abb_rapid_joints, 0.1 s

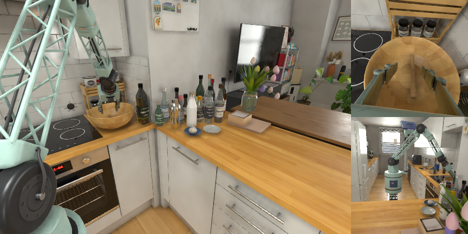R joints -53 40 106 -82 -17 -120, 520 810 1048, 11 62 -78, 98 -18 0, 90. Torso joints 185. Camera 138 -418 1493, 58 71 -40, 77 -64 -1
MoveAbsJ [-53.1,40.4,106.2,-81.9,-16.5,-119.8], vmax, fine, tool0;
g_MoveTo 90.3;
Set_torso [185.3];

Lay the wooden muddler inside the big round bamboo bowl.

MoveAbsJ [-52.1,36.0,107.9,-92.9,-16.9,-109.3], vmax, fine, tool0;
